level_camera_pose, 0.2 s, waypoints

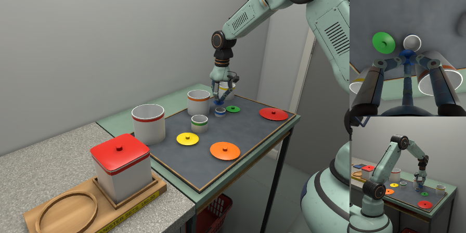R 188 403 908, 0 100 1, -100 0 1, 10, tips 0 -13 146, 12 7 146, -10 6 146. Base. Camera 1393, -1 48 88, 100 3 0
R547601477500600501400500501010t500500500i500500500m500500500 B500500500

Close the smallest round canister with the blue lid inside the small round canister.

R547601474501600500400501501000t500508497i489494494m512494493
